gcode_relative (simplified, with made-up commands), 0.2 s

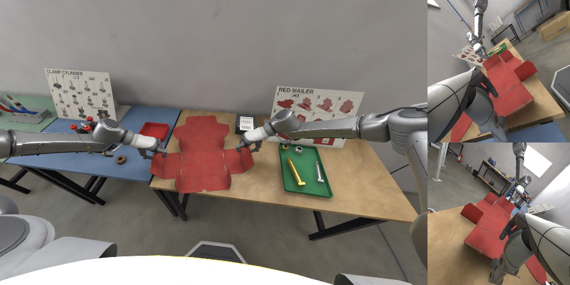R 582 -101 74, -3 16 -99, -18 97 16, 30, tips 14 18 121, 17 81 124, 7 47 80, -11 43 71. L 503 317 75, 4 -16 -99, -19 97 -16, 30, tips 14 -17 121, 17 -81 123, 7 -47 80, -11 -44 71. Base. Head 6 50. Camera 130 9 670, 64 7 -77, 11 -99 0

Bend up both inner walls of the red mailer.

T1 G91 G1 X-2.5 Y15.9 Z3.8 A0.0 B0.0 C0.0 S18.2
T1 M100 (thumb) -0.3 0.9 -0.2
T2 G91 G1 X3.2 Y-15.0 Z4.0 A0.0 B0.0 C0.0 S17.7
T2 M100 (thumb) 0.6 -1.9 0.5
